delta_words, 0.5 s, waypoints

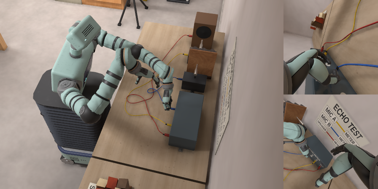R -2 1042 874, 0 100 0, 99 0 -16, 81, tips 13 -10 103, 18 89 104, 3 90 105. L 128 1327 939, 38 91 -14, 34 0 94, 13, tips 18 -21 91, 14 -56 91, 6 -37 55. Base. Camera 1387, -2 79 61, 100 3 0

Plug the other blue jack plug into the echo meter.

R right 0 L left 79 up 75 away 21 tipleft 1 open 1t496500500i500499500m500501507 B500500500
